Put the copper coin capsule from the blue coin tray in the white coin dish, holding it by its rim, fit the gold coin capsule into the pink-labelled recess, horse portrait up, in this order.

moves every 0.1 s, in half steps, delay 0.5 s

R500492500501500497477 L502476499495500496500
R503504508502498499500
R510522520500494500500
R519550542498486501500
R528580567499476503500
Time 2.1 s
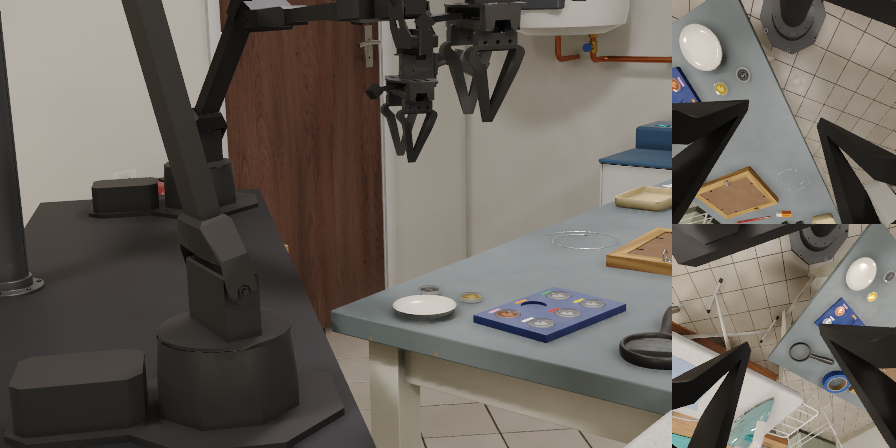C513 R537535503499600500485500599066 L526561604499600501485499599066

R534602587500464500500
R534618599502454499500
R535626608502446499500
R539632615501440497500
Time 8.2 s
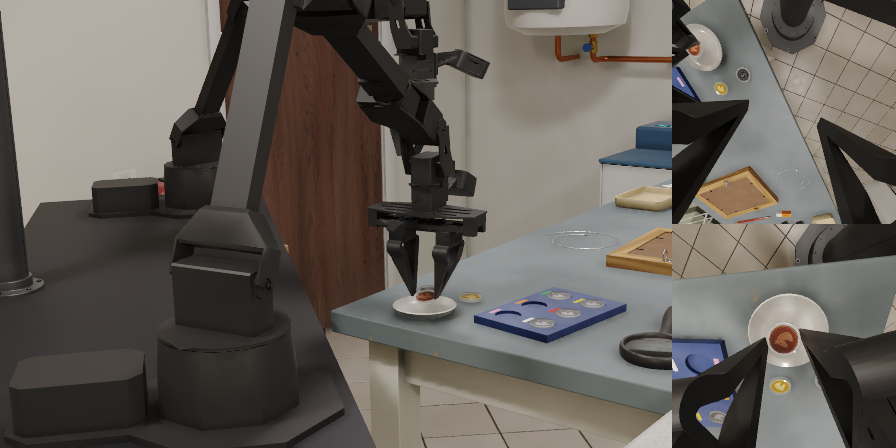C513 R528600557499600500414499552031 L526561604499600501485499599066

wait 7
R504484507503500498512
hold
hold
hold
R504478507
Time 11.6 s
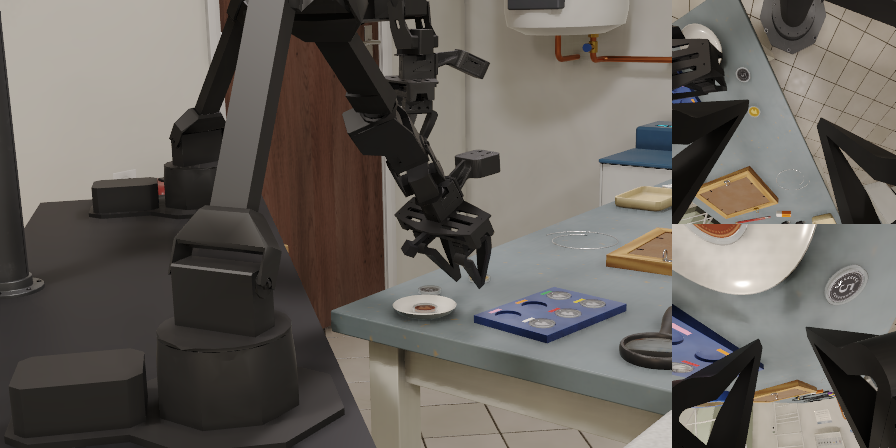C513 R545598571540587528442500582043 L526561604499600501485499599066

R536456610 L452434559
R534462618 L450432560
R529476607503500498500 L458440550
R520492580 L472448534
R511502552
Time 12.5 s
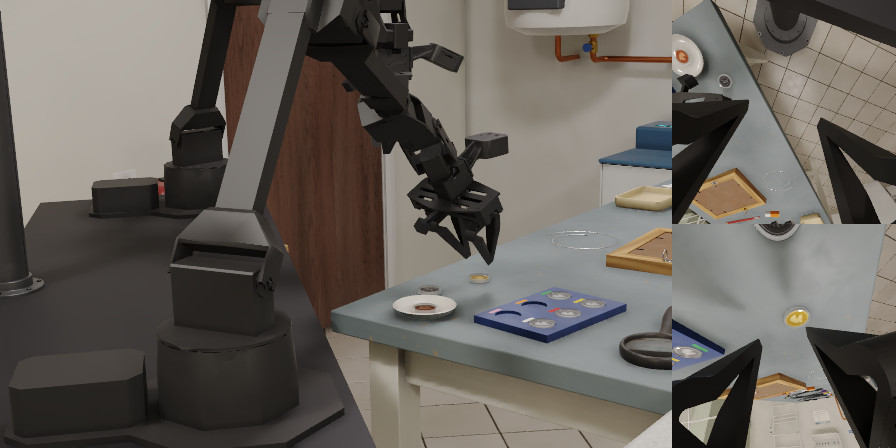C513 R550595589540587528442501582043 L518559614498600502485498599066

hold
hold
hold
hold
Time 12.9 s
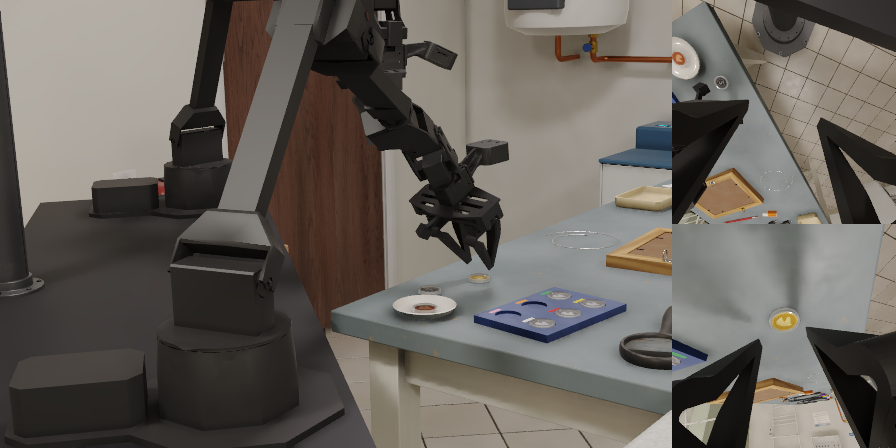C513 R551598592540588527443501582043 L516558615498600502485498599066

hold
R501492509503498498500
R503496512505498497500
R503500512
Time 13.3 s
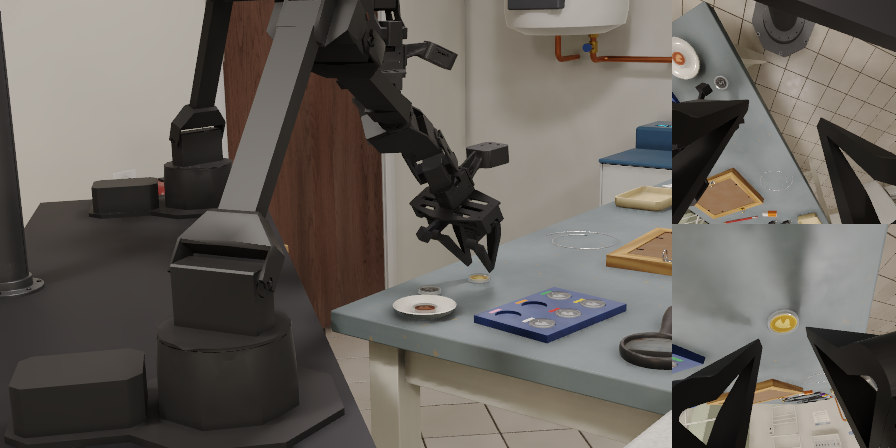C513 R551599593540587528443501582043 L516558615498600502485498599066

R503504512
R501506509
R500508507
R500504507
R499500506502498499500
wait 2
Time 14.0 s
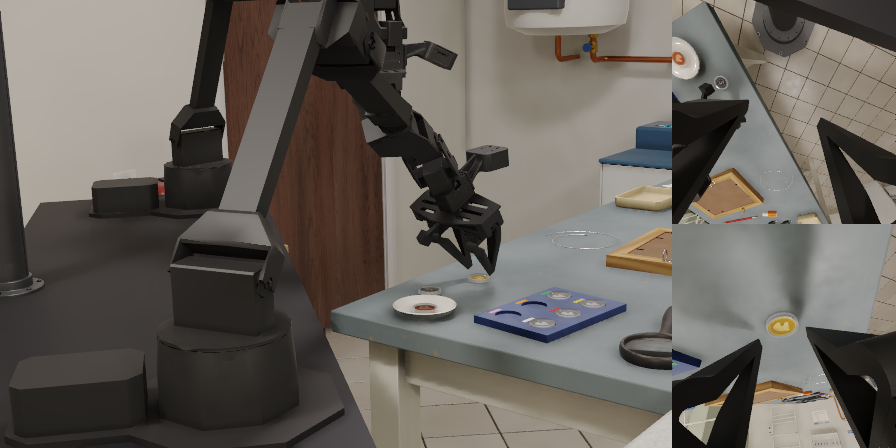C513 R551601593541587528442500582043 L516558615498600502485498599066

hold
R500492504502500499486
hold
hold
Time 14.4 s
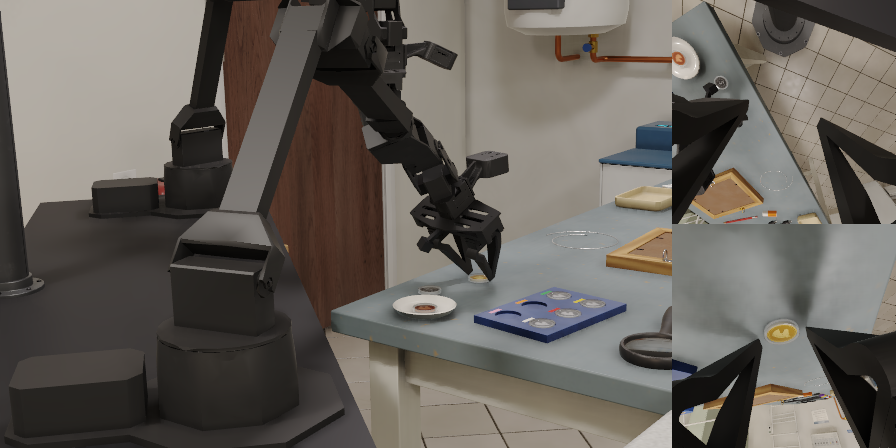C513 R551603594541587529442500582043 L516558615498600502485498599066

R500490504502500499495
hold
hold
hold
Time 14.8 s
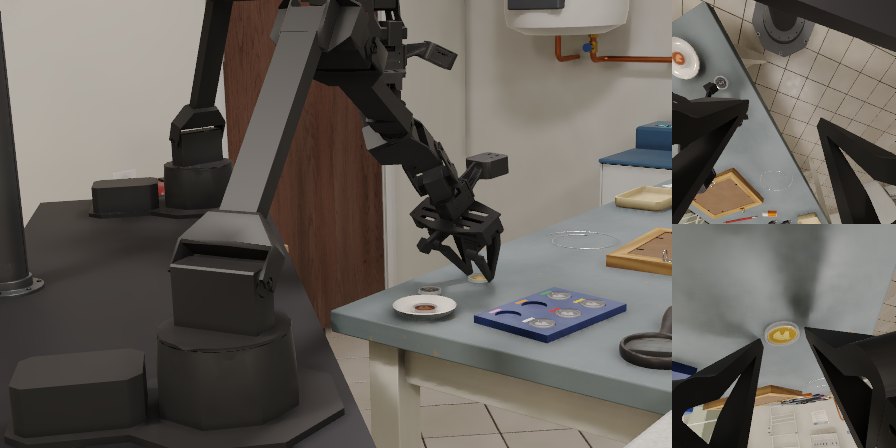C513 R551603594541587529442500581031 L516558615498600502485498599066

hold
R503444508507500496500
R506400501508500495500
R506372465508506495500
R509354424511516495500
R512376377511528495500
R517408343510536496500
R516436322507538496500
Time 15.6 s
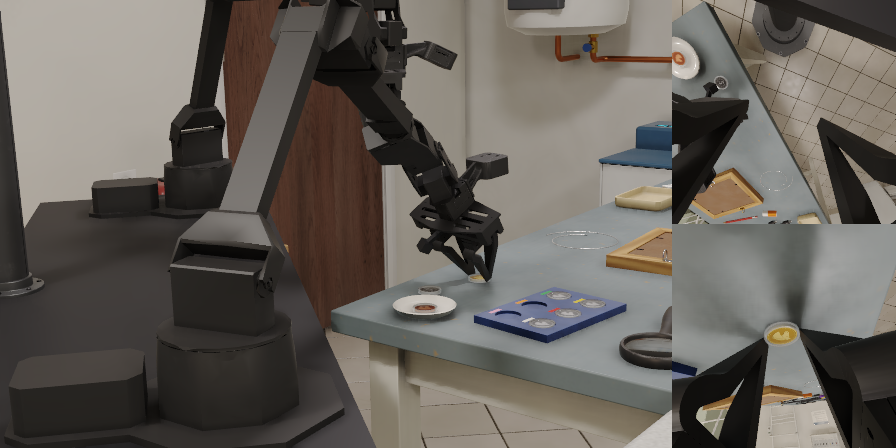C513 R551603594541587528442500581031 L516558615498600502485498599066

R516452320507534496500
R512476346507524493500
R509500383506514494500
R505526426504506495500
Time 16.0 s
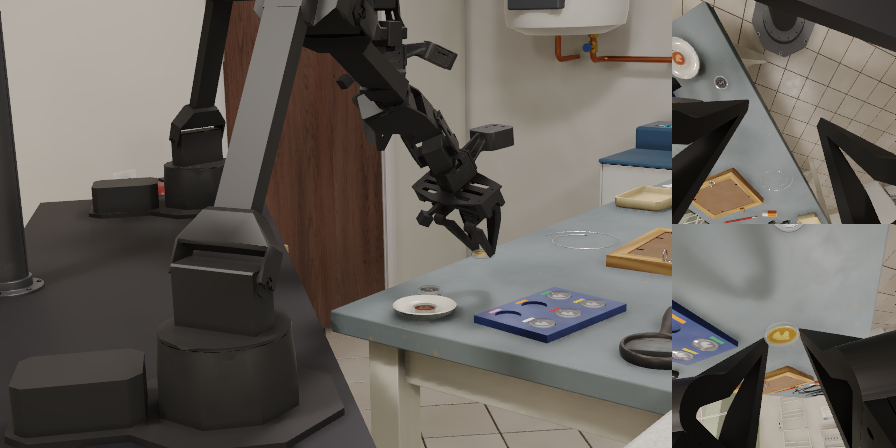C513 R552590578543587524452500588031 L516558615498600502485498599066

R502538458502502499500
R502530480502500499500
R502524492
R500518496
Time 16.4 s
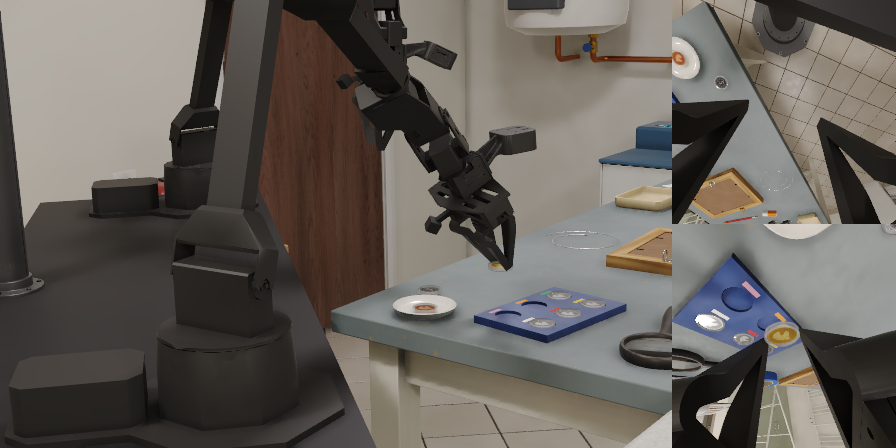C513 R553589554547587517466500594031 L516558615498600502485498599066

R501510497
hold
R500502500
hold
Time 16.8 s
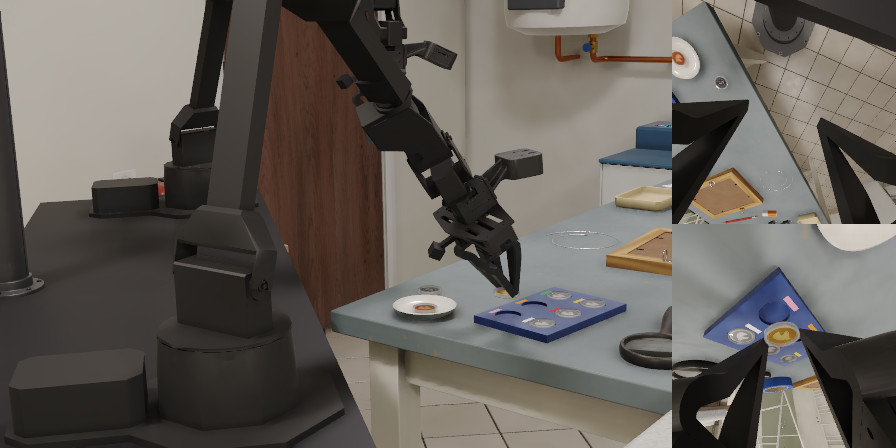C513 R553596547547587516467500595031 L516558615498600502485498599066

hold
hold
R501502502
R503508501500498500500
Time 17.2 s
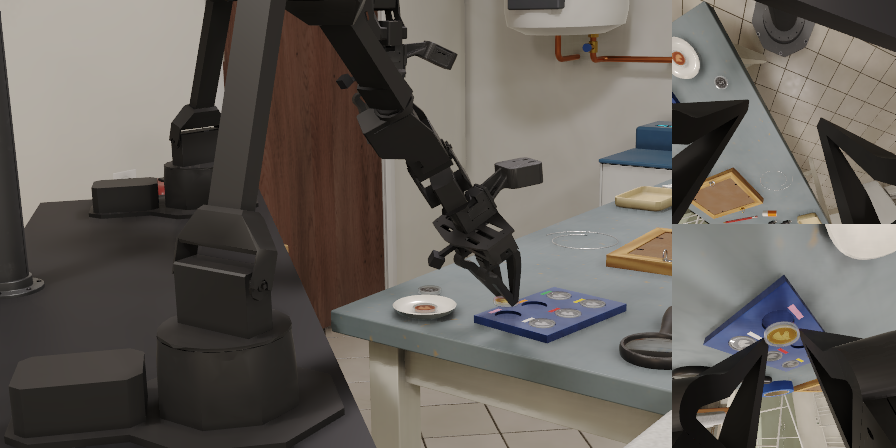C513 R553597547547587516467500594031 L516558615498600502485498599066

R503512501
R503512498
R504512500
R504512500
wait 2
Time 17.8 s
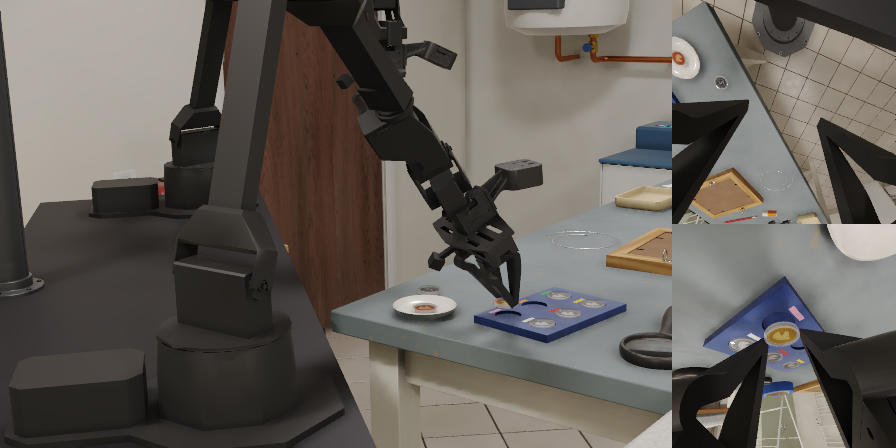C513 R553598547547587516467500594031 L516558615498600502485498599066

R502500499
hold
hold
R503492501502500499510
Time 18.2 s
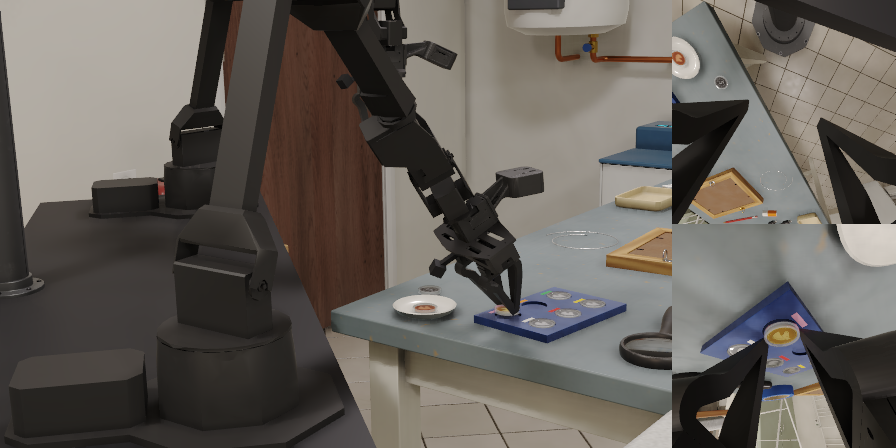C513 R554600547547587516467500594031 L516558615498600502485498599066

R506486501502500496500
R507484503
hold
R506484501503500498500
hold
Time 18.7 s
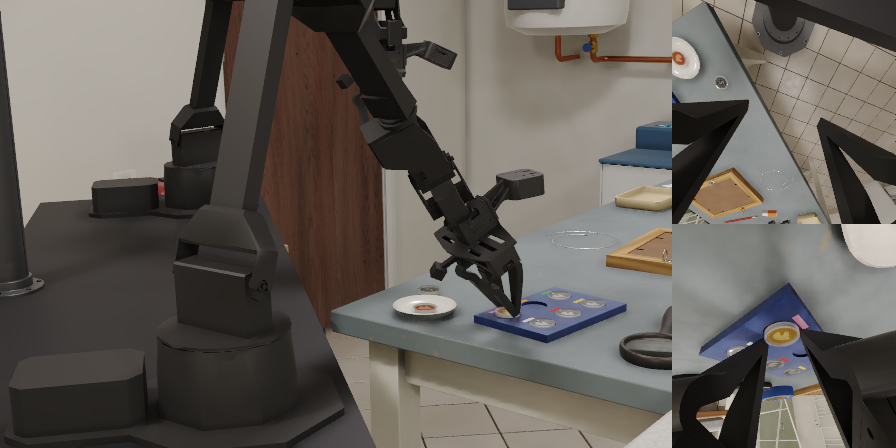C513 R554601547547587516466500594036 L516558615498600502485498599066

hold
R505484504
hold
hold
R506458506504500495500
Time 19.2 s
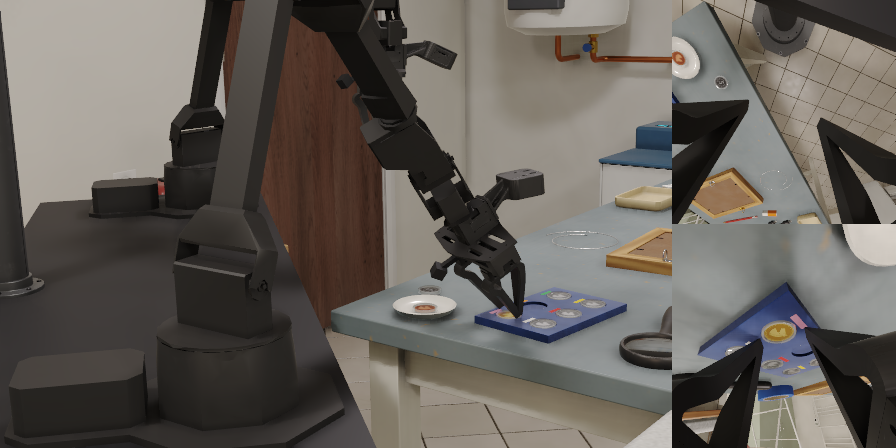C513 R554600547547587516466501594041 L516558615498600502485498599066

R504428507506498494500
R495384496
R482346486508498495500
R460334466
R440346446
R436374443506502498500
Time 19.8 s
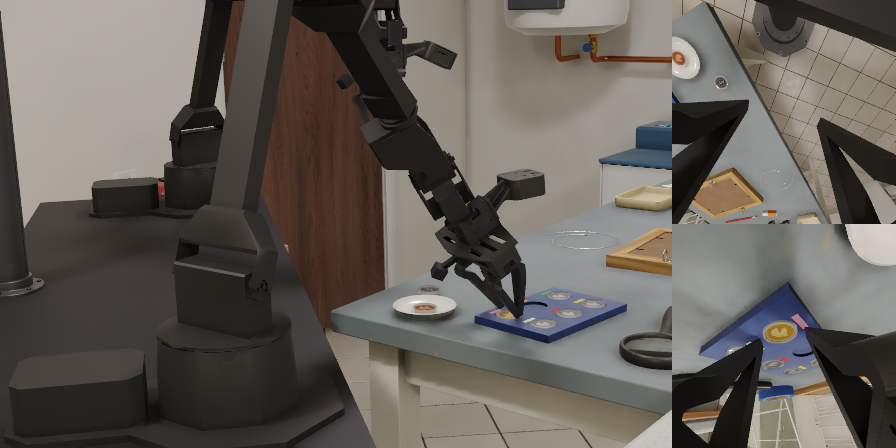C513 R554600546547587516466501594041 L516558615498600502485498599066

R447404453
R465436470
R479458485
hold
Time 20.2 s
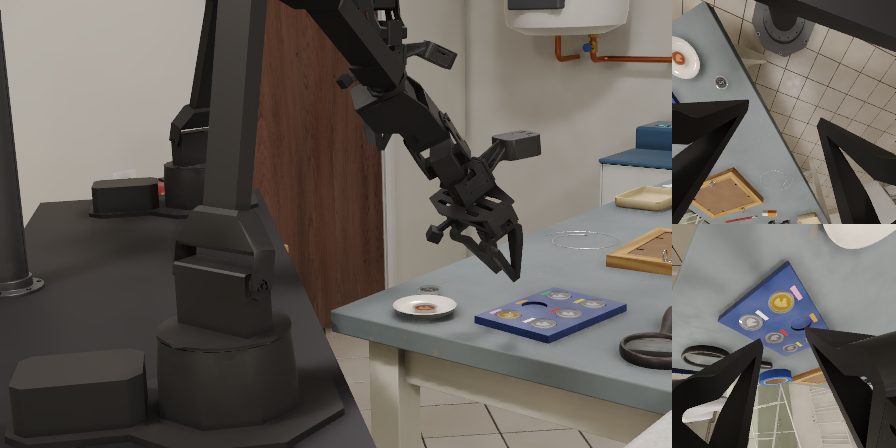C513 R552586544547587517465501594041 L516558615498600502485498599066

hold
hold
hold
hold
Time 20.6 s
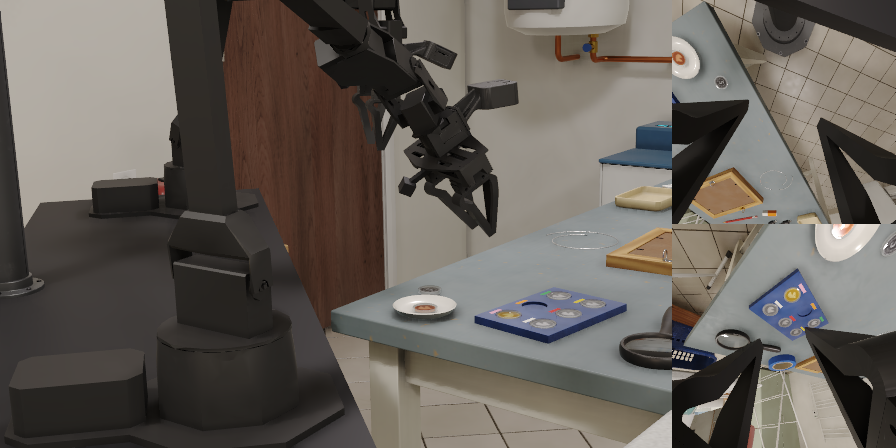C513 R543571536547587517466500594041 L516558615498600502485498599066

hold
hold
hold
hold
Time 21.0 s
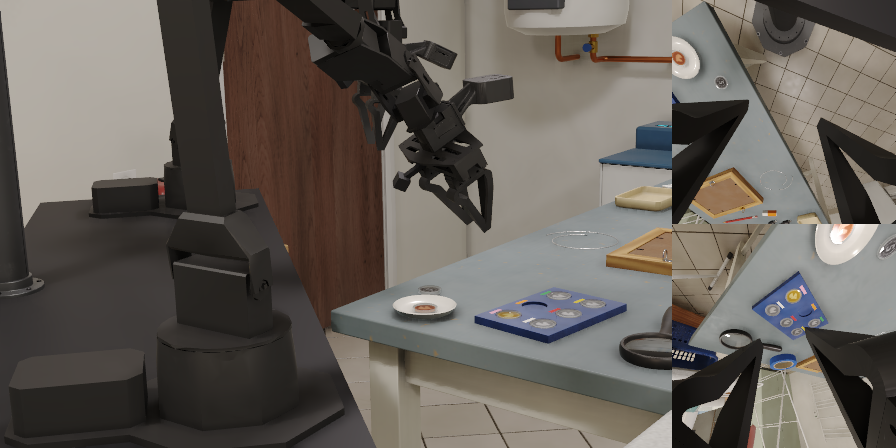C513 R543571535547587517466500594041 L516558615498600502485498599066

hold
hold
hold
hold
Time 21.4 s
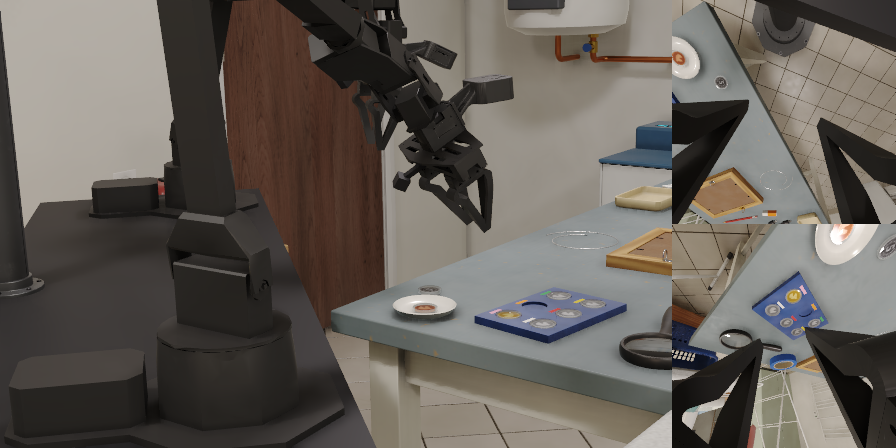C513 R542571535547587517466500594041 L516558615498600501485498599066

hold
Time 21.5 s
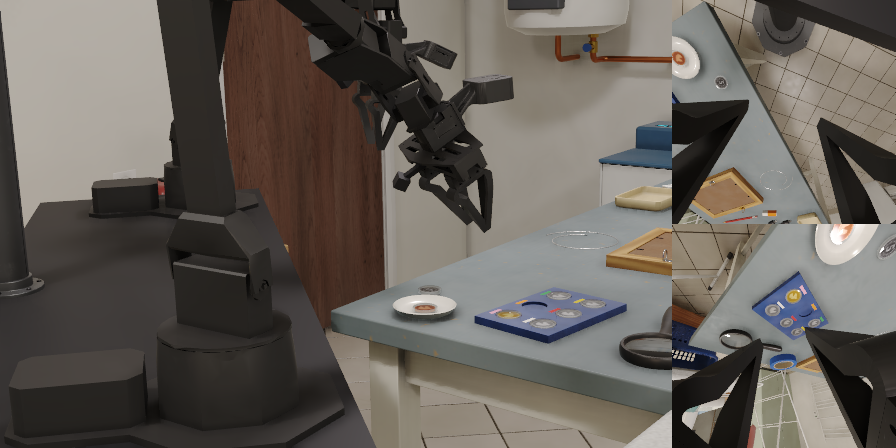C513 R542571535547587517466500594041 L516558615498600501485498599066

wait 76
L500466500
hold
hold
hold
hold
hold
hold
hold
hold
hold
hold
hold
hold
hold
hold
hold
hold
hold
hold
hold
hold
hold
hold
hold
hold
hold
hold
hold
hold
hold
hold
hold
hold
hold
hold
hold
hold
hold
hold
hold
hold
hold
hold
hold
hold
hold
hold
hold
hold
hold
hold
hold
hold
hold
hold
hold
hold
hold
hold
hold
hold
hold
done
